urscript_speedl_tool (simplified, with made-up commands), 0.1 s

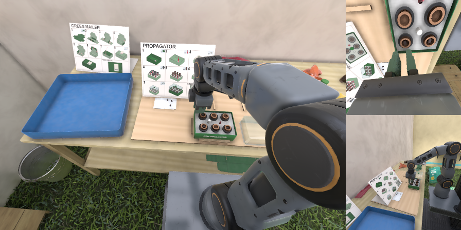R 105 459 368, 0 100 0, 5 0 -100, 16. Base. Camera 553, 0 81 59, 100 0 0

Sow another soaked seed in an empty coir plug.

speedl(in_tool([-0.040, -0.043, -0.011, -0.04, 0.00, -0.74]), a=5)
rq_move(211)
set_base([0.000, 0.000, 0.00])
